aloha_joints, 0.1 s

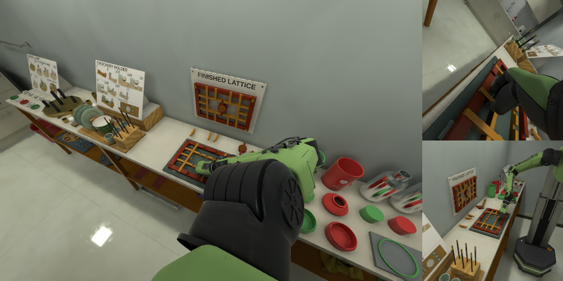R joints -43 54 104 -25 40, 294 -440 37, 6 -26 -96, 100 8 4, 7, tips 15 36 124, 23 59 125, 6 57 125, -10 37 63. Torso joints 804. Base. Head -65 48. Camera 84 -72 778, 28 -61 -74, -91 -42 0
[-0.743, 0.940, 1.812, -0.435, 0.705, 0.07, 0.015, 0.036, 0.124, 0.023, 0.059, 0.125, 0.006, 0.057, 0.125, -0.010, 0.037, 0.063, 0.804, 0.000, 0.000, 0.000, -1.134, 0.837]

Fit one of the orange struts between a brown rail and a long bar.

[-0.735, 0.928, 1.801, -0.429, 0.691, 0.00, 0.018, 0.054, 0.116, 0.022, 0.049, 0.121, 0.005, 0.048, 0.120, -0.010, 0.037, 0.063, 0.804, 0.000, 0.000, 0.001, -1.131, 0.838]
